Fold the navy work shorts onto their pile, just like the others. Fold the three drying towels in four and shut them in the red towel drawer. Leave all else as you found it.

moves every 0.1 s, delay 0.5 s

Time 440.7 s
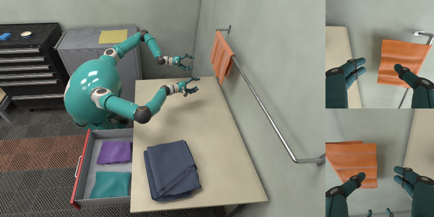C548 R565705489594497534503600500064t500459645i512540646m488540647e478689404 L561703550600497491497400499064t500541645i512460646m488460646e463684615

R522498498501500489500 L520498505501501490500
R516499499501500492500 L514498504501501493500
R507499500 L507498502500500496500
R502500500 L502500501500500498500
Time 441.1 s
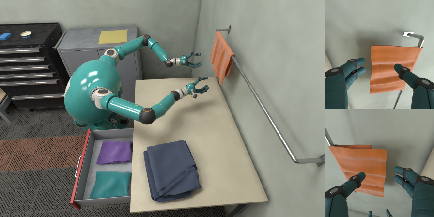C548 R580702488591475533526597502064t500459645i512539646m488540647e483698411 L575699554596474488474404498064t500541645i512460646m488460646e468692611

hold
hold
hold
hold
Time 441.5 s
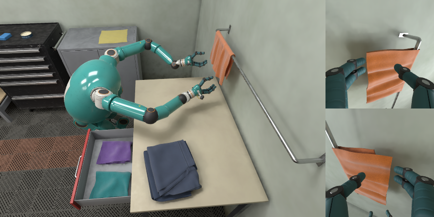C548 R587701487587464533537593503064t500459645i512540646m488540647e486704416 L582698555592464487463407497064t500541645i512460646m488460646e471698607

R499499500 L500500499
hold
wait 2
R511500500 L510501499
R523501501 L521502499
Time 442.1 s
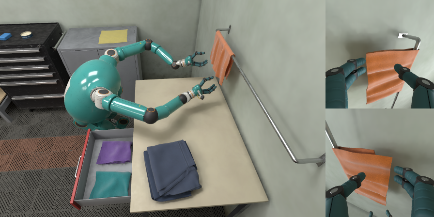C548 R587701487587464533537593503064t500459645i512540646m488540647e486704416 L582698555592463487462407497064t500541645i512460646m488460646e471698607

R529501501 L526503499
R528501501 L525503499
R522500501 L520502499
R516501501500500500500 L514502500
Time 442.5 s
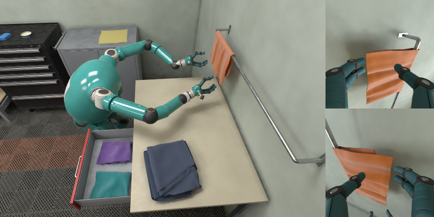C548 R588701487587464533537593503064t500459645i512539646m488540647e486704417 L583698555592463487462407497064t500541645i512460646m488460646e472698606

R508500501 L507501500
R502500501
hold
hold
